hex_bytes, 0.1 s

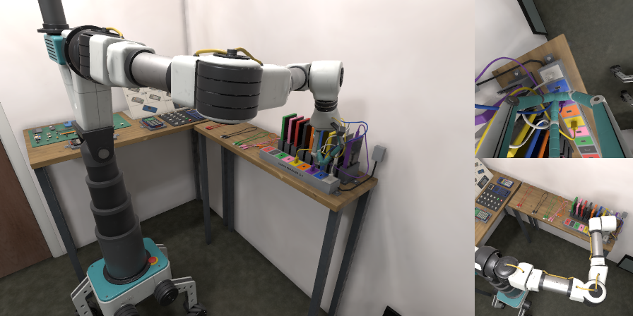R 281 417 763, 17 97 20, -95 11 29, 0, tips 0 -3 200, 5 4 198, -5 5 200. Base. Camera 1358, 0 47 88, 100 0 0

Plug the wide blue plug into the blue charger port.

8068078237FE8147FEFFF800800800800800800800800800800800800
